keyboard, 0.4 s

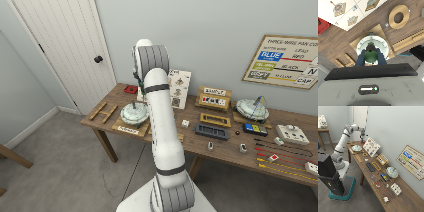R -113 478 718, 0 100 0, 73 1 -68, 31. Base. Head -35 43. Camera 706, 0 68 74, 100 0 0

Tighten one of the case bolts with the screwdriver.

> a1 f1 i1 q51 x9
